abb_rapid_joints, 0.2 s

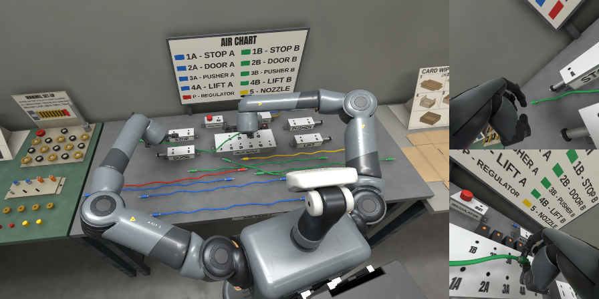R joints 113 52 -97 97 -106 90 -82, 571 -97 90, 6 -15 -99, 82 -55 13, 0, tips 13 36 106, 25 56 110, 6 46 63, -14 43 56. L joints 104 80 -102 88 -115 53 -136, 685 350 92, 18 32 -93, -97 -10 -22, 4, tips 16 -32 107, 25 -61 110, 6 -44 75, -13 -41 66. Torso joints 517. Base. Camera -82 229 854, 61 -19 -77, -32 -95 -3
T_ROB_R: MoveAbsJ [113.3,52.3,-96.8,97.5,-106.1,90.2,-82.0], vmax, fine, tool0;
T_ROB_R: g_MoveTo 0.0;
T_ROB_R: Set_thumb [13.4,36.0,106.3];
T_ROB_R: Set_index [24.7,56.3,110.0];
T_ROB_R: Set_middle [5.6,45.6,63.0];
T_ROB_R: Set_ring [-13.6,43.5,56.4];
T_ROB_L: MoveAbsJ [103.7,80.1,-102.0,87.6,-114.8,52.7,-135.7], vmax, fine, tool0;
T_ROB_L: g_MoveTo 4.2;
T_ROB_L: Set_thumb [16.0,-32.0,107.3];
T_ROB_L: Set_index [25.2,-61.3,109.5];
T_ROB_L: Set_middle [5.6,-43.9,74.7];
T_ROB_L: Set_ring [-13.1,-40.7,66.4];
Set_torso [516.9];
Set_base [0.0,0.0,0.0];

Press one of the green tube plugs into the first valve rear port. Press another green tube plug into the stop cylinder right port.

T_ROB_R: MoveAbsJ [113.0,50.0,-99.2,92.7,-103.4,96.3,-86.9], vmax, fine, tool0;
T_ROB_R: Set_thumb [20.4,51.0,98.3];
T_ROB_R: Set_index [23.7,41.3,101.0];
T_ROB_R: Set_middle [5.6,45.5,63.1];
T_ROB_L: MoveAbsJ [100.8,75.7,-102.3,79.2,-113.5,45.1,-148.8], vmax, fine, tool0;
T_ROB_L: g_MoveTo 11.2;
T_ROB_L: Set_thumb [16.5,-26.8,107.2];
T_ROB_L: Set_index [26.1,-65.5,109.3];
T_ROB_L: Set_middle [5.6,-43.9,74.8];
T_ROB_L: Set_ring [-13.2,-40.7,66.1];
Set_base [-0.1,0.0,0.0];
